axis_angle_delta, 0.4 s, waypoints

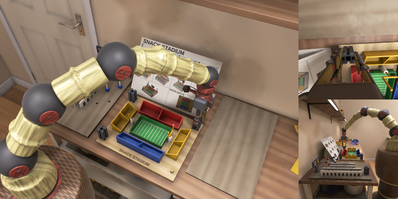R 639 -381 86, 0 1 -100, -100 -1 0, 31. Base. Camera -91 -569 1085, 55 34 -76, 51 -86 -1

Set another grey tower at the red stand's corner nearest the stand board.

position: 0.0 0.0 -0.6; rotation: -0.11 -0.22 0.97 0.5; gripper: 0.0
base: 0.0 0.1 0.0
